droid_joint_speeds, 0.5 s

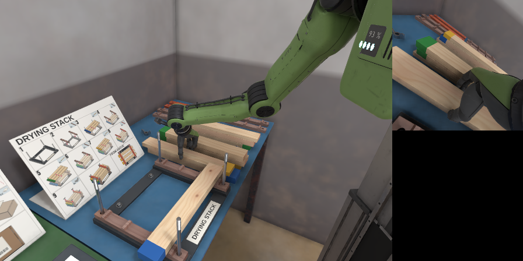R joints 9 29 64 -88 114, 377 -483 47, 5 9 -99, -53 -84 -10, 52, tips 15 13 124, 24 80 125, 7 81 125, -10 40 59. Torso joints 889. Base. Camera 405 316 609, -7 -87 -50, -100 7 3

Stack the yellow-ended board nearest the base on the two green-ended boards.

[-0.08, 0.08, 0.39, -0.34, 0.02, 0.61, 0.000, 0.000, 0.000, 0.000, 0.000, 0.000, 0.000, 0.000, 0.000, 0.000, 0.004, -0.006, 0.000, 0.000, 0.000, 0.000]
